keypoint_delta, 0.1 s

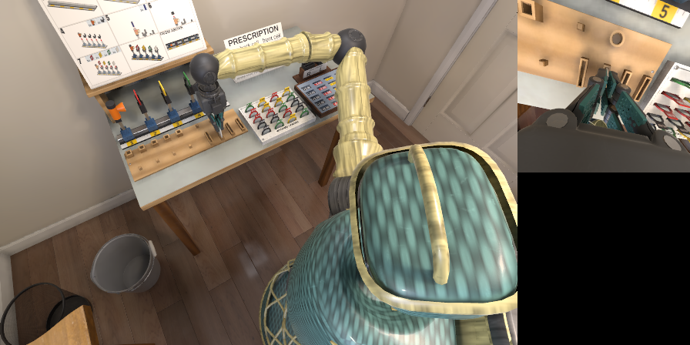R -160 758 659, 0 100 0, 88 0 48, 3. Base. Camera 817, -1 86 51, 100 1 0

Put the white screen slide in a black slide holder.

R500497500505499502497499497 B500500500
